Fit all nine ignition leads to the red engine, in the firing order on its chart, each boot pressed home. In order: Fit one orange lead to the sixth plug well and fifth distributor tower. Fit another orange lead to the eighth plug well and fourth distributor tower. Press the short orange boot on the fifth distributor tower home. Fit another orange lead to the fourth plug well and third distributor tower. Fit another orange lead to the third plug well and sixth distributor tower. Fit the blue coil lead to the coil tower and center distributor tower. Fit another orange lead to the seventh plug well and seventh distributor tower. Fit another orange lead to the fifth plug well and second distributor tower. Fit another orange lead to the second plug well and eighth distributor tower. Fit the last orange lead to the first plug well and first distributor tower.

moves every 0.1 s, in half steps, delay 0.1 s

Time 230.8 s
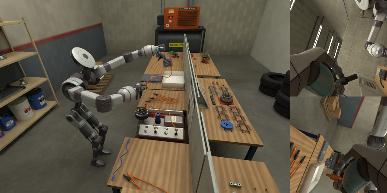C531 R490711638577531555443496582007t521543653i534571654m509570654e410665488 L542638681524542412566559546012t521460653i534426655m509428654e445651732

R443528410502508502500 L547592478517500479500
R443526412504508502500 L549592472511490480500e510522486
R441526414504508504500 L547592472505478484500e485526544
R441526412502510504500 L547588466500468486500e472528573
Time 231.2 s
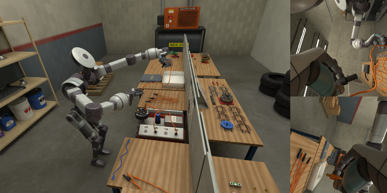C531 R478716618580531551449493586007t521543653i534571654m509570654e391672472 L552658676531548418573544553012t521460653i534426655m509428654e449655726

R441526412502510502500 L547590462498464488500e463532577
R443530414504508502500 L547586460496464488500e470532561
R455550420504506504500 L541578463496468490500
R472562437502506502500 L535558467496472492500
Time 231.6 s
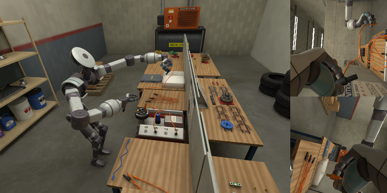C531 R466722600583532546455490589007t521543653i534571654m509570654e370678460 L563677668553544428562539569012t520460653i534426655m509428654e444662737

R497580472 L529552471494472496500
R522580503 L525550469492472500500
R539558519 L527554465490468502500
R547530526 L529560457488464502500
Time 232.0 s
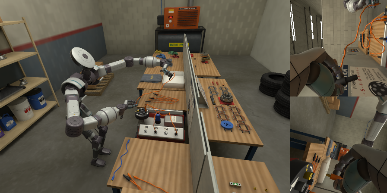C531 R466738595583532545456489589007t521543653i534571654m509570654e370691461 L569688662566541438548540578012t520460653i534427655m509428654e441668743

R549512526 L528564453486462502500
R549504526 L528562453486460504500
R549504524 L528562451486460504500
R545504522 L530562451486462502500
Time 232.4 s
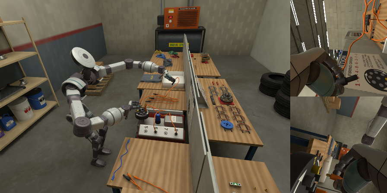C531 R477741600583532545456489589007t521543653i534571654m509570654e380693467 L576701653580539454525547584012t520460653i534427655m509428654e440679745

R528502513 L530566451486462502500
L530566451488462504500
L525564457490464504500
L521564461490468502500
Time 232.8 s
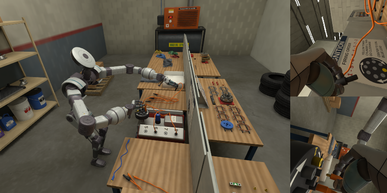C531 R482741603583533544457489589007t521543653i534571654m509570654e384693469 L583715644588538473502555584012t520460653i534427655m509428654e442698738

L515582476492476500500
L510600488496486500500
L506610498498492500500
L502610500498496498500
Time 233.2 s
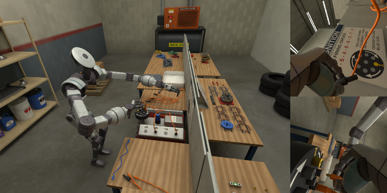C531 R482741603584533544457489590007t521543653i534571654m509570654e383693469 L586731640591539483491558581012t520460653i534427655m509428654e440717731

L498602494
R500500500 L498586486
L497568480
L495560476
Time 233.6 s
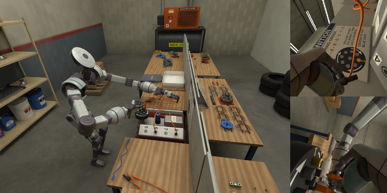C531 R482741603584533544457489590007t521543653i534571654m509570654e384693469 L586754638591538484490558581012t520460653i534427655m509428654e436734721

L497538480
hold
hold
hold
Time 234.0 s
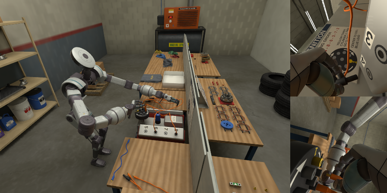C531 R482741603584532544457489589007t521543653i534571654m509570654e384693469 L585760635591538484490558581012t520460653i534427655m509428654e436737718

hold
L500500500
hold
hold
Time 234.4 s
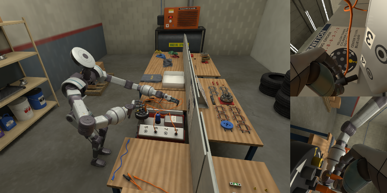C531 R482741603584533544457489589007t521543653i534571654m509570654e384693469 L585760635591538484490558581012t520460653i534427655m509428654e436737718

L500500500
hold
hold
hold
hold
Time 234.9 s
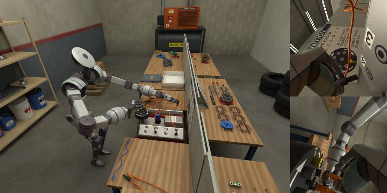C531 R482741603584533544457489589007t521543653i534571654m509570654e384693469 L585760635591538484490558581012t520460653i534427655m509428654e436737718

hold
R498502498502500498500 L496520494498498502500
R498506498504500496500 L490538486496498502500
R498510496504502494500 L491540484
R498506496504502492500 L496522486498500500500
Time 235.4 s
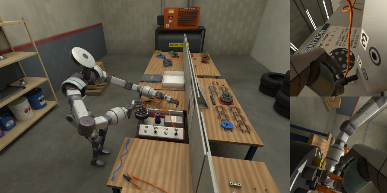C531 R482742603584531545457488589007t521543653i534571654m509570654e382698468 L584765633591539484488560579012t520460653i534427655m509428654e434742715

R496506498504500492500 L498512492
R496508498504500494500 L500508496
R496508498506500494500 L502504496
R498506498506500494500 L506502494
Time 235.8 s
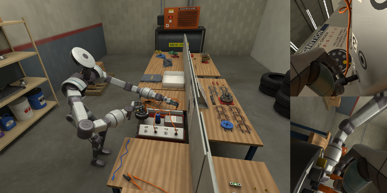C531 R481743602586526545457488589007t521543653i534571654m509570654e378705468 L584768632591539484488560579012t520460653i534427655m509428654e434743713

R498508496504500494500 L508502494
R498506496504500494500 L508500494
R498508498 L502504496
R498508500 L498508498
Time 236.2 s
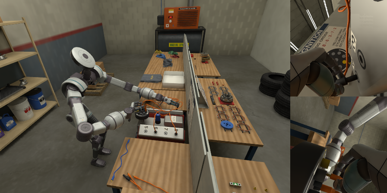C531 R481745601586521546456486589007t521543653i534571654m509570654e375711469 L585768630591539484489560579012t520460653i534427655m509428654e435742712

R500508502500500498500 L496510498
R502510502 L498508498
hold
L500506498
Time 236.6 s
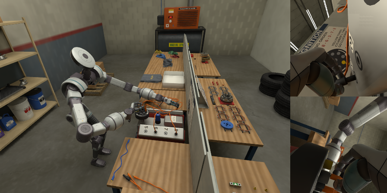C531 R481746602586520546456487589007t521543653i534571654m509571654e375712469 L584769630591538484489560579012t520460653i534427655m509428654e435743711

hold
hold
R500506498504502500500t504527490 L498506500500500502500t505470489m499514494
R500508498508502502500t504525491i497487495m499488494 L494504500500500504500t504473491i498515495m499513495
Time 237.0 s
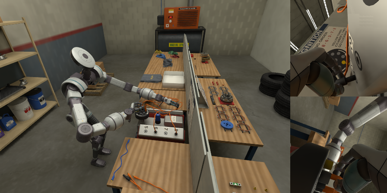C531 R481746602587520546456486589007t520543653i534571654m509571654e375714469 L584769630591539484488560579012t520460653i534427655m509428654e435743711

R498510496510500502500t503523492i497487496m499489495 L492504500500502504500t504475492i498514495m500512495
R498510494510500500500t504522493i497488496 L492504498500502504500t504476492i498513495m500511495
Rt504521493m498490496 L492504498500502504500t504476493i497513496m500511496
Rt503521493 L490504498502504506500t503477493m499510496
